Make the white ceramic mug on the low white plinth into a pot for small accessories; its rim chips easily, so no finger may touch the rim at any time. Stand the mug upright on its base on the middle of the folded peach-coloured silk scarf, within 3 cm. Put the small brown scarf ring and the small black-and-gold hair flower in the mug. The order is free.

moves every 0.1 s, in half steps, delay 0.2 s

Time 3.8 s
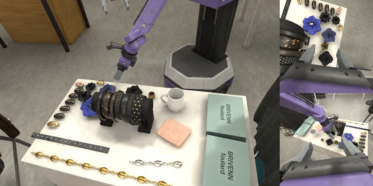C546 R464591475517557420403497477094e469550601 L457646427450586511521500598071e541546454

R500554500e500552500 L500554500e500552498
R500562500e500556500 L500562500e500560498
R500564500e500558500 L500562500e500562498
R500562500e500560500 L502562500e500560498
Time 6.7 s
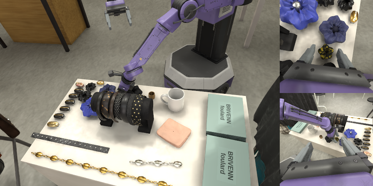C546 R464611475517557420403497477094e469570601 L449685429450586511522500597071e538589452

hold
L500500500500500500462
hold
hold
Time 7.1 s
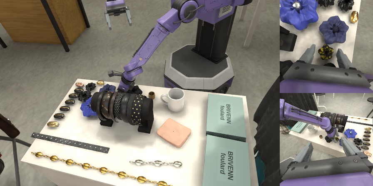C546 R464611475517557420403497477094e469570601 L449685429450586511522500597056e538589452

hold
hold
L502494500
L502486500
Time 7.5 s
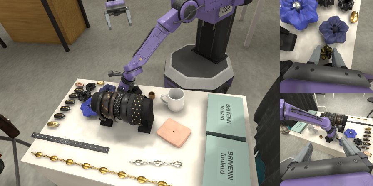C546 R464611475517557420403497477094e469570601 L449685429450586511522500597038e538589452

L504472498500498500493
L506458498500498500504
L516442495500492500500
L523430490500488500500e510412499
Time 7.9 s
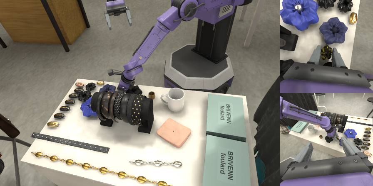C546 R464611475517557420403497477094e469570601 L449683429450586511522500598038e538587452

L535422485500480498500e518398501
L549422483500476498500e524394504
L565430479500468498500
L583438478500464500500
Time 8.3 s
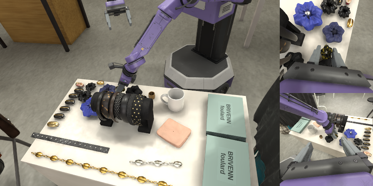C546 R464611475517557420403497477094e469570601 L454671427449586507514501599038e540573453

L599452477498460500500
L611462476498462502500
L619472480498462502500
L625478481500464502500
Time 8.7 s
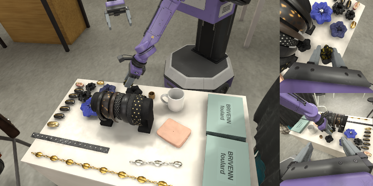C546 R464611475517557420403497477094e469570601 L467661424448585495493501600038e546555453

L629484483500464502500
L629488483500466502500
L629490485498466504500
L627490485498466506500
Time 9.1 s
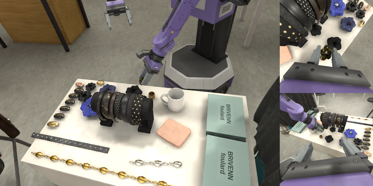C546 R464611475517557420403497477094e469570601 L491657420449584482470502595038e568542435

L627492485499468508500e618502438
L623492483499468508500e609502454
L611496486498472506500
L597496487498476504500
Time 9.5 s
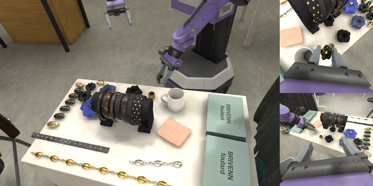C546 R464611475517557420403497477094e469570601 L509655418450582474455501589038e584542425

L578500491500482504500
L560500492500488502500
L538502495
L520500495500496500500
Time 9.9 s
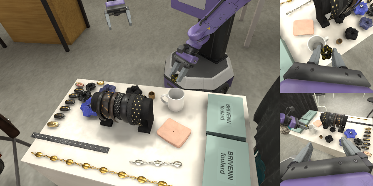C546 R464611475517557420403497477094e469570601 L526654416451580467443499582038e602543420

hold
L504500498
hold
hold
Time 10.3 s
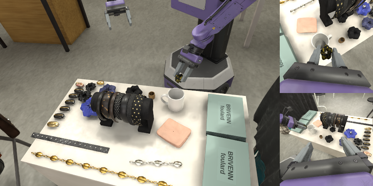C546 R464611475517557420403497477094e469570601 L529654416451580466442499581038e604543419

hold
L496502494
L491504487
L484506471498500500500
L479510459
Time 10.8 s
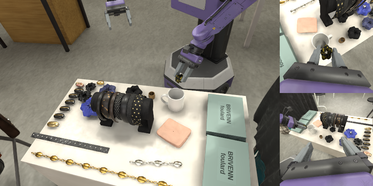C546 R464611475517557420403497477094e469570601 L529654415451580466442499581038e604543419

L477514452
L477516452
L481520461
L486522471
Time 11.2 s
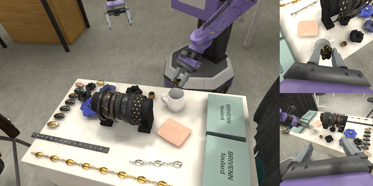C546 R464611475517557420403497477094e469570601 L525656409451580465442500581038e602545418

L491524483
L493522488
L496518494
L498512496
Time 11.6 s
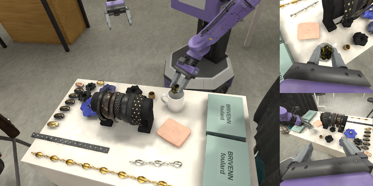C546 R464611475517557420403497477094e469570601 L523660404451580465442500581038e600549416

L500508498
hold
hold
hold
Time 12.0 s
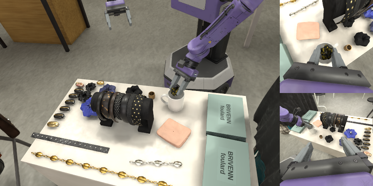C546 R464611475517557420403497477094e469570601 L522662403451580465442500581038e599551415

L500498500500500500523
hold
hold
hold
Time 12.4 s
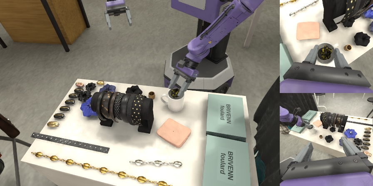C546 R464611475517557420403497477094e469570601 L522662403451580465442500581061e599551414

hold
L498498502
L496494504e487490509
L491490511e485484511
L485484517e483482513
